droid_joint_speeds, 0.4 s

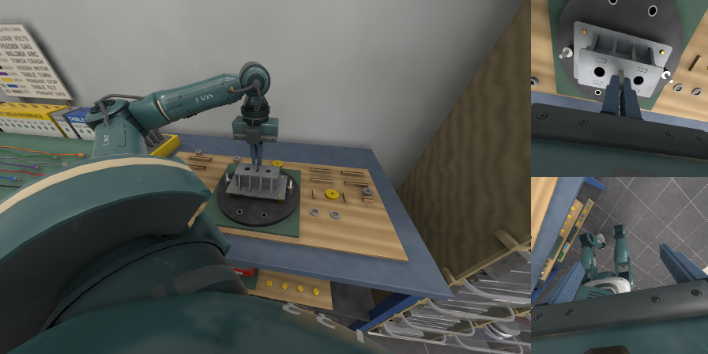R joints 124 46 -74 112 -49 115 -101, 303 -180 344, 0 0 -100, 0 -100 0, 110. L joints 94 87 -78 117 -82 104 -108, 344 400 149, -1 -1 -100, 64 -77 0, 4. Torso joints 353. Base. Head 49 40. Camera 85 64 441, 50 58 -64, 76 -65 0

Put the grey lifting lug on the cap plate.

[0.00, 0.00, 0.00, 0.00, 0.00, 0.00, 0.00, 0.00, -0.01, 0.00, -0.01, 0.02, -0.03, -0.02, 0.01, 1.00, 0.000, 0.000, 0.000, 0.000, 0.00, 0.00]
